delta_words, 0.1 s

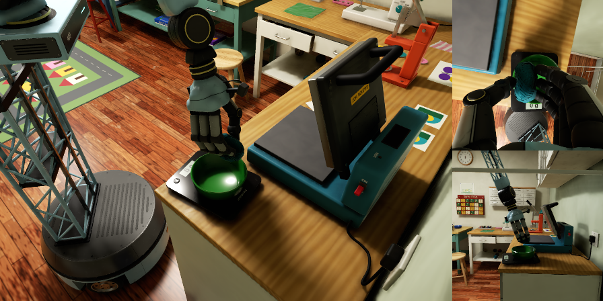R -5 527 568, 26 93 -26, -57 -7 -82, 39, tips 0 -35 176, 30 22 178, 0 27 179, -30 23 178. Camera 668, -1 70 71, 100 1 0

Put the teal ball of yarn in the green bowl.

R left 10 down 17 near 28 tipaway 1 ccw 1 tipleft 1 close 15t500503499i500499499m500497499r500500500
